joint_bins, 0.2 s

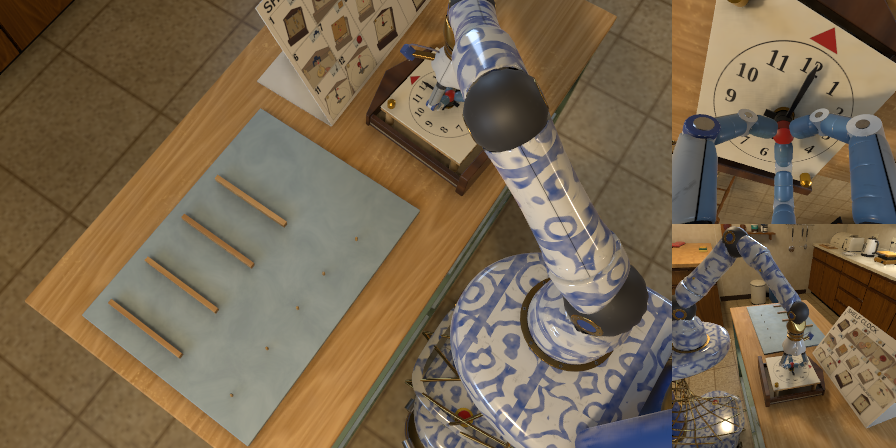R joints 1 40 -45 102 34 53 39, 448 -261 96, 0 0 -100, -17 -99 0, 13, tips 0 -15 131, 13 7 131, -12 7 131. Torso joints 516. Base. Camera 209 405 1213, 22 -28 -93, -82 -57 -3

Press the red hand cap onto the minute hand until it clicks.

127 126 126 128 126 130 129 1 128 128 128 128 128 128 128 128 128 128 128 128 128
